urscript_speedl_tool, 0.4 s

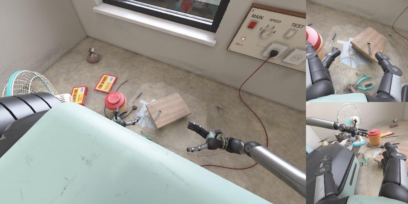R 202 694 179, -97 7 23, 24 25 94, 126, tips 0 -75 145, 23 74 147, 0 74 147, -23 74 147. L -142 753 331, 55 45 70, 83 -22 -51, 90, tips 0 58 146, 23 -102 130, 0 -50 147, -23 -102 130. Camera 983, 0 87 49, 100 0 0

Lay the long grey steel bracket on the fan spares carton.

speedl(in_tool([0.000, 0.000, 0.000, 0.00, 0.00, 0.00]), a=5) # right
rq_move(0) # right
set_thumb([0.000, 0.000, 0.000]) # right
set_index([0.000, 0.000, 0.000]) # right
set_middle([0.000, 0.000, 0.000]) # right
set_ring([0.000, 0.000, 0.000]) # right
speedl(in_tool([-0.004, 0.104, 0.143, 0.34, -0.59, 0.21]), a=5) # left
rq_move(131) # left
set_thumb([0.000, -0.025, 0.001]) # left
set_index([0.000, 0.000, 0.000]) # left
set_middle([0.000, 0.036, 0.000]) # left
set_ring([0.000, 0.000, 0.000]) # left
